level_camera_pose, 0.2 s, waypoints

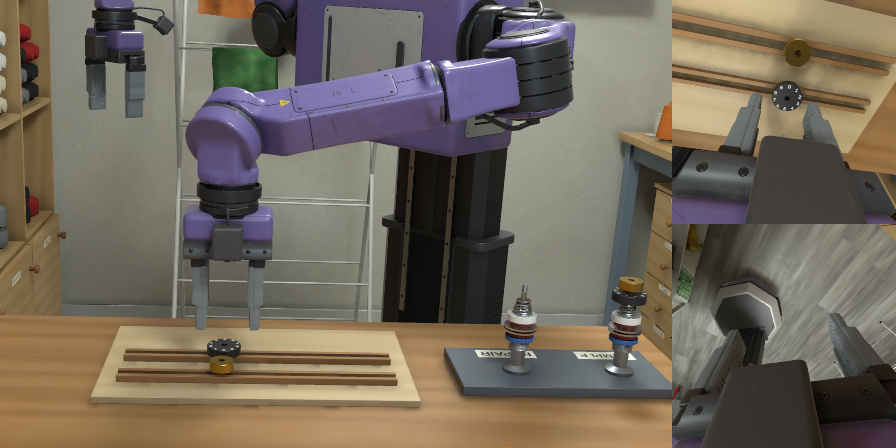R -350 202 1490, 0 100 0, -74 0 68, 94. L -103 360 963, 1 100 0, -100 1 -7, 48. Base. Camera 420, 1 25 97, 100 -5 0
R412551622500600500426500568094 L474590491501600500400501493048 B500500500

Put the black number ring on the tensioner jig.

R413550622 L473593490500600500400500493048
